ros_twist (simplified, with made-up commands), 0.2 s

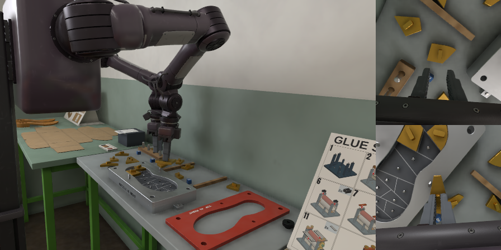R 418 29 91, -5 3 -100, 74 67 -2, 7. L 484 192 73, 0 0 -100, -86 -50 0, 28. Base. Camera -118 -775 399, 61 77 -19, 79 -61 3

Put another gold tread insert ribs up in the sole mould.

right_twist: {linear: {x: -0.160, y: 0.042, z: 0.008}, angular: {x: 0.06, y: 0.09, z: 1.60}}
right_gripper: {position: 0.000}
left_twist: {linear: {x: 0.000, y: 0.000, z: 0.000}, angular: {x: 0.00, y: 0.00, z: 0.00}}
left_gripper: {position: 0.028}
cmd_vel: {linear: {x: 0.000, y: 0.000}, angular: {z: 0.00}}
